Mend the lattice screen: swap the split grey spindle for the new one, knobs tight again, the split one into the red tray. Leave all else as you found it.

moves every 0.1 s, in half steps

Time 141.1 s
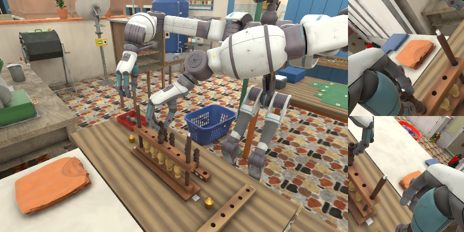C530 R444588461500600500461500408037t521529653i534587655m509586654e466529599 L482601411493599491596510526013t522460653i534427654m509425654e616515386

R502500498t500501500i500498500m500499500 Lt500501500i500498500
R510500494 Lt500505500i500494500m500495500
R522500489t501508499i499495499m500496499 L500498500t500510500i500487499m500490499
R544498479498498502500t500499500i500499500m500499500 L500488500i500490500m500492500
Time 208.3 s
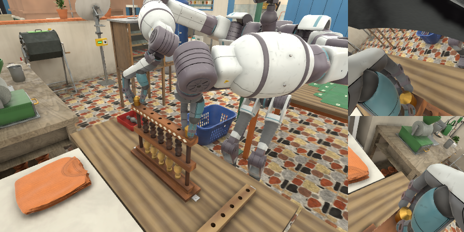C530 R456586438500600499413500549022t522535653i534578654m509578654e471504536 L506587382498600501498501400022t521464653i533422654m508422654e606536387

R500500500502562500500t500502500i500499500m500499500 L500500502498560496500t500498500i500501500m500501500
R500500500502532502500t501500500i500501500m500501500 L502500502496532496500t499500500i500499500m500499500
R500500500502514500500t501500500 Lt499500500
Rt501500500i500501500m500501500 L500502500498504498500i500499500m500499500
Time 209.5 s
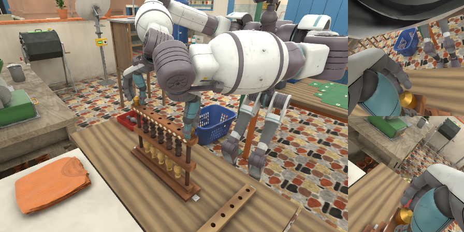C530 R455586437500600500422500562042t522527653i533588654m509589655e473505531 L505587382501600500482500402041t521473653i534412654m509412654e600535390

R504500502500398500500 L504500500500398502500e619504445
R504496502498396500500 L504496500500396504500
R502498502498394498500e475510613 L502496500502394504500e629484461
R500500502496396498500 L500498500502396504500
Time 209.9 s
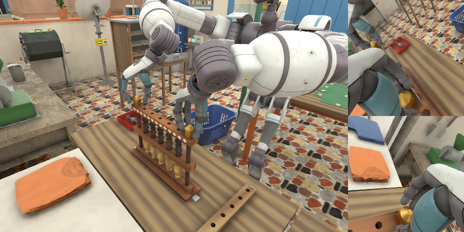C530 R456586438500600501400500500041t522527653i533588654m509588654e468504551 L506587382502600499547498412041t521473653i534412654m509412654e625534380

R500500502496406498500e482524602 L500498500502406504500e600466480
R500502502496414498500 L500500502500414504500
R500498500496422500500e494514570 L500498500500422504500e560446499
R498500500496430500500 L500498500500430504500
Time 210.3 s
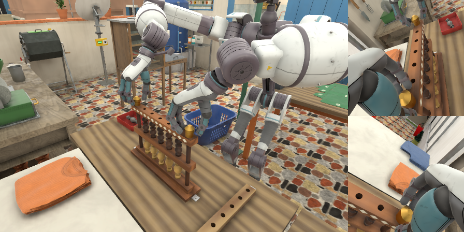C530 R456587438499600501426500432041t522527653i533588654m509588654e466509569 L506587382502600500594498467041t521473653i534412654m509412654e641524377

R500498500498436498500e497516542 L500496500500436504500e528434509
R498500500498438498500 L500498500500438504500
R496498500498438498500 L500498500498438502500
R498500500498440498500e494528516 L500500502498440500500
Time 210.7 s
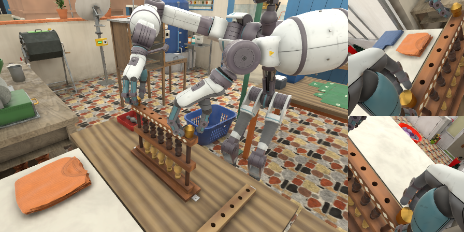C530 R456586438499600501465500406041t522527653i533588654m509588654e465513575 L506587382500600500599499514041t521473653i534412654m509412654e644511380

R498500500498440498500e496518504 L498500502498440500500e488484506
R498500498498438498500 L498500500498440500500e488526494
R500500496500438498500 L500502498498438502500e480524496
R500502496500438498500 L500500498498436500500
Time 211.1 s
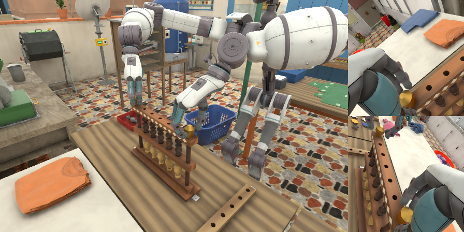C530 R456586438499600500510500400041t522527653i533588654m509588654e463519575 L506587382500600500583500556041t521473653i534412654m509412654e641511380

R498498498500432498500 L498498500498432500500
R498502502500424498500e493536450 L496498502498426500500
R498502500500418498500 L498498502498418498500e423476524
R500500496502410498500 L498498500498408498500
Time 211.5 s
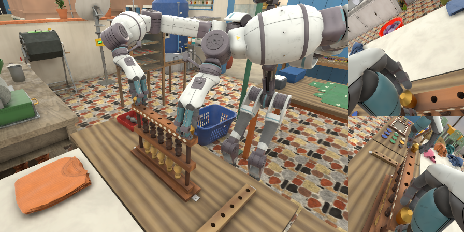C530 R455586438499600499554500416041t522527653i533588654m509588654e462527565 L506587382499600501549500587041t521473653i534412654m509412654e630507384

R500502496502400498500e507526390 L500502498498400498500e397488536
R500502496502396500500 L498502498498396498500
R500500496502394500500e523508374 L498498500500394496500e395508542
R502502498504394500500 L500500504500394496500e399512544
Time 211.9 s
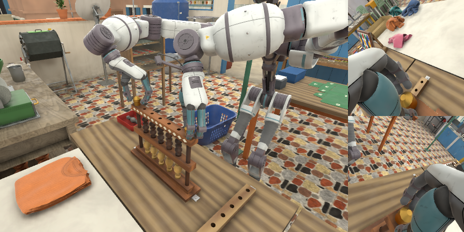C530 R455586438500600498596500474041t522527653i533588654m509588654e464531542 L506587382498600501477499597041t521473653i534412654m509412654e609508391

R502498498504398502500t500502500i500499500m500499500 L500498504498400496500t500498500i500501500m500501500e403498552
R502498498504424502500t500505500i500496500m500495500 L500498502498424496500t500495500i500505500m500505500
R502496500504454502500t500508500i500492500m500492500 L498496502500454498500t500492500i500508500m500508500e459504523
R502498500504478502500t500510500i500490500m500490500 L500500502500478498500t500490500i500510500m500510500
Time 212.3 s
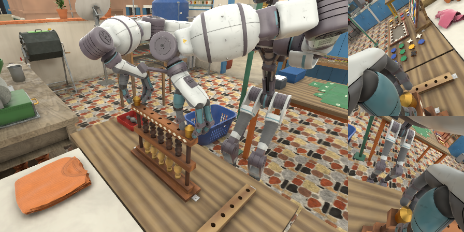C530 R455586438501600499592500539032t522532653i533584654m509584655e468531526 L506587382499600500422499563032t522468653i534416655m509416654e595508399

R502498500t500504500i500495500m500495500 Lt500493498i499502499m500502499
Rt499500500i501500500m500499500 Lt502479493i499506497m500506496
Rt501515496i499494498m500494497 Lt504465486i498513495m499512493
Rt503531489i498486495m499487494 Lt504461484i498517494m499515493
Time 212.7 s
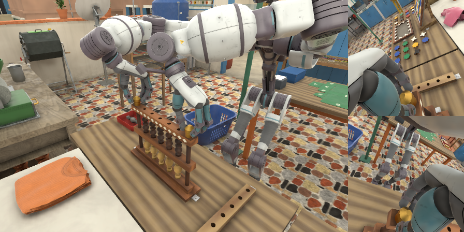C530 R455586438500600500591500542025t521534653i534580654m509579654e469531525 L505587382500600500420500560023t522464652i533420653m509421653e594509400

R500500500500506500500t505542482i497480493m499481491 L504496498500506500500t504460483i497519494m499518493
R502500500500540500500m499481491e487502530 L504496496500540500500
R502500500500580500500t506541483i497479493m499479491 L504498496500580500500
R504500502498602500500t505540483m498480491e470500603 L504498498500604500500e585468466
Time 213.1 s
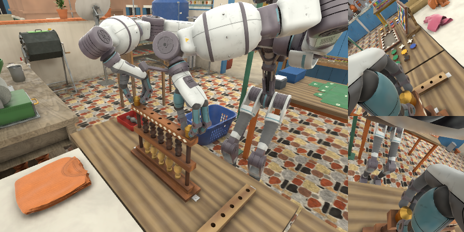C530 R455586438500600501599500514021t521537653i534578654m510579654e466531531 L505587382501600500441501581021t521463652i533421654m508422653e600506397

R502500502498608500500t505538485i497481494m498481492 L504498498502608500500i498519493
R502500500498608500500t505535487i497484495m499483493e475492625 L504500496502608502500e605484458
R502500500498608500500t505531488i497486495m500485494 L504500496502608502500t504462484i498518494m499516493
R504500500496602498500t504529490i497487496m500487495e491478614 L504500496500602502500e605508462
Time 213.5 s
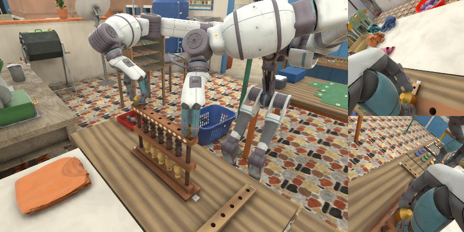C530 R455586438499600502579502439021t521536653i534578654m509578654e462529556 L506587382501600500516500599021t522463652i534421654m508422653e620502389

R504500500496594498500t504526491i497488496m499488495 L502500496502596502500t504463485i497517494
R502500500496586500500t504526492i498489497m499489496 L502500498502588502500m500514493e585522472
R502500498496576500500t505525493 L502500496502578502500t504464486m501514494e568512482
R502500500498568500500t505525492i498489497 L502500498502570502500t503465486e552510487
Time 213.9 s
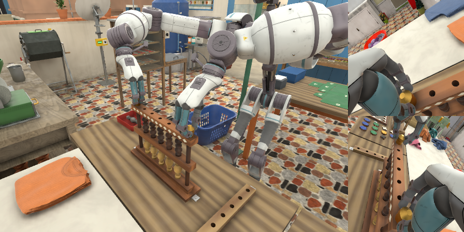C530 R455586438500600500527500404022t520535653i534578654m508578654e463522572 L506587382501600500572500569021t522463652i534421654m508422653e636505383

R502502500498566500500t505525492i498490497 L500500498502566502500m500514494
R504502500498564502500 L500500498502566502500i497517494
R504500500500562502500 L500500498502564502500e526534487
R504502498500560500500t505525492i498488496e506476496 L500500498500562500500
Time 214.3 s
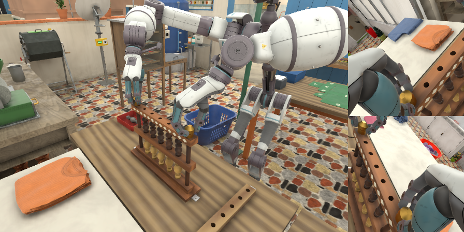C530 R455586438500600500480500402022t520536653i534578655m508578654e465513576 L506587382500600500596500528021t521463652i534421654m508422653e644511380

R504502498500562500500e498508494 L498500500500562500500e510568480
R502502500500564502500e492530488 L498500502502564500500e502608480
R502502498500566502500t506526491i497488496m500488495e491534476 L500500500502566500500e490616482
R502502498502570502500 L498500502502570500500e472614491
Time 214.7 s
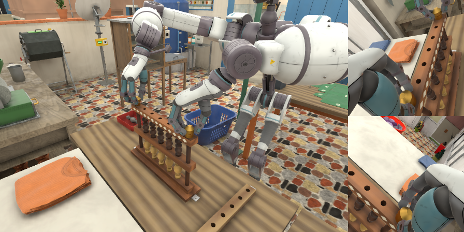C530 R455586438500600499437500422022t520536653i534578654m508578654e464517574 L506587382500600499598500482021t521463652i534421654m508422653e644529376

R502502500502578500500t506527491m500487495 L498500502502578500500e448618501
R502502498502584502500t505529490i498486495 L498500502502586498500e422614512
R502502498502592502500t505530490i498485495m500486494 L500500502500594498500e399580522
R500500498502596502500 L500500504500596498500
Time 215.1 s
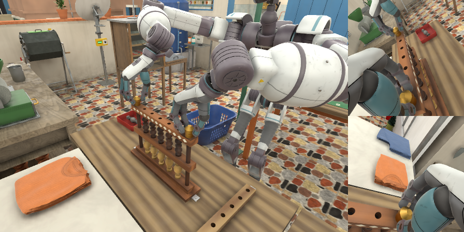C530 R455586438500600499404500473022t521536653i534578654m508578654e465513559 L506587381499600500570500428021t523463652i533420654m508422653e630551378

R500500500502576502500 L500500506500576498500
R500500500502546502500 L502500506500548498500
R500500502502522500500t510529490i497489496m499486494 L504500506498524498500t497463485i498520493
Rt511528491m499486495
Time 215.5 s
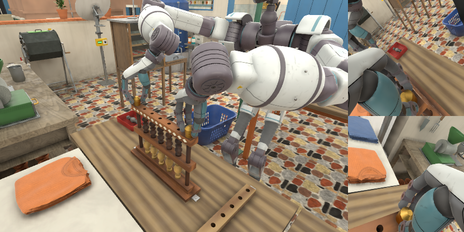C530 R455586437500600499401500510021t517536653i534577654m509579654e466512548 L505587381499600500538501408020t529462652i533420654m507425652e617552382

Lt494463485i498521493
hold
R500500502500504502500t511527491 Lt492465485i497520493m501511495
R500500502500522502500
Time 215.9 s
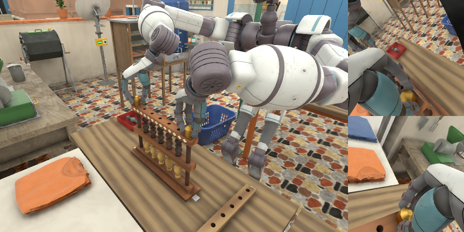C530 R455586437500600500401500511021t518536653i534577654m509579654e466512547 L505587381499600500538500407019t529462652i535420654m507425652e617552382

R500500502502540500500 Lt491466486i497519494m501510496
R500500502502532500500
hold
R502500504500504500500t514527491 L504500508t489467486
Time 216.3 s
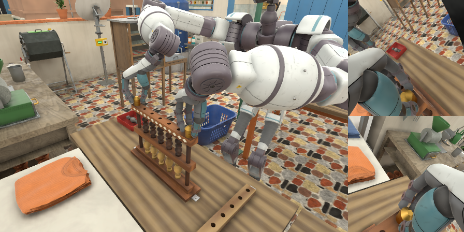C530 R455586437500600500404500529021t517536653i534577654m509579655e467513542 L505587381499600500538500407019t528462652i535420654m507424653e617552382

L504500508500504498500
Lt488468487i497518494m501509496
R500500502500504500500t514527491
R500500504500522500500t515527491e507496478 Lt487469487i497517494
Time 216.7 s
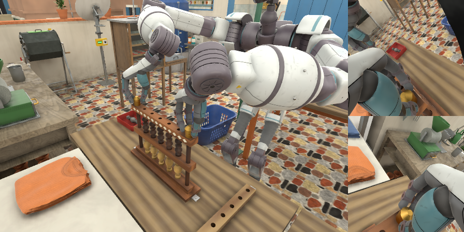C530 R455586437500600500404500530021t517536653i534577654m509579655e467513542 L505587381499600500538500407020t528462652i535420654m507424653e617552382

R500500504500540500500
R500500502500534500500m499486494
hold
Rt517526491 Lt486468487
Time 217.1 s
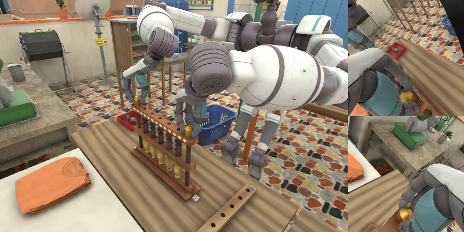C530 R456587438500600500412500547021t517536653i534577654m508578654e468513537 L505587381499600500538500408020t527463652i534420654m507424653e617552382

hold
R500500502500506500500t517527491i497488496
R500500502500522500500t518528490i497487496e513480476 Lt485468486
R500500502500540500500e521470460
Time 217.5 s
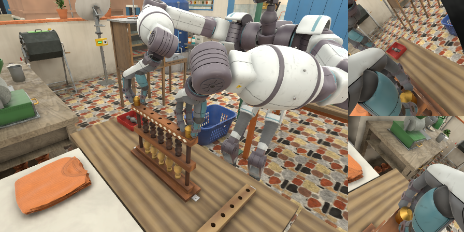C530 R456587438500600500414500551021t517537652i534578654m508578654e469511535 L505587381499600500538500408020t526463653i534421654m507424653e617552382

R500498500502534500500
R500498502502516500500
Rt508529489i497487495m500484493 Lt487467486i497518494m501510496
Rt500527490i497486495m500483492
